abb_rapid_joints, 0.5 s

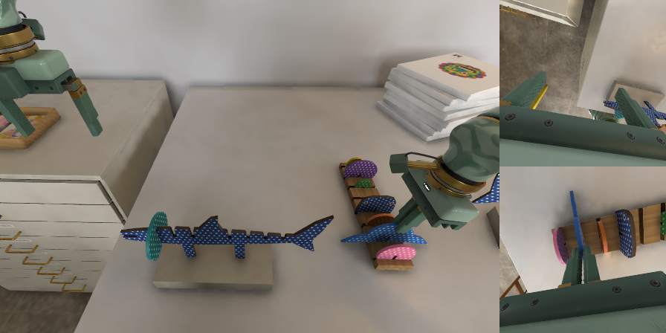R joints 95 70 -94 118 -115 93 -69, 420 -298 81, 1 16 -99, 100 -3 0, 5. L joints 121 54 -99 91 147 -124 81, 504 327 249, 0 0 -100, 0 -100 0, 110. Torso joints 313. Base. Head 0 43. Camera 158 0 484, 73 0 -69, 0 -100 0
T_ROB_R: MoveAbsJ [95.3,70.0,-93.7,117.7,-115.4,92.8,-69.3], vmax, fine, tool0;
T_ROB_R: g_MoveTo 5.1;
T_ROB_L: MoveAbsJ [121.5,53.8,-98.8,91.1,147.5,-124.4,81.0], vmax, fine, tool0;
T_ROB_L: g_MoveTo 110.0;
Set_torso [313.3];
Set_base [0.0,0.0,0.0];
Set_head [-0.1,43.4];

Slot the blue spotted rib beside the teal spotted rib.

T_ROB_R: MoveAbsJ [98.3,64.6,-89.7,119.6,-115.6,97.8,-55.5], vmax, fine, tool0;
T_ROB_R: g_MoveTo 0.2;
T_ROB_L: MoveAbsJ [121.4,53.8,-98.7,91.0,147.4,-124.4,80.8], vmax, fine, tool0;
Set_base [0.0,0.1,0.0];
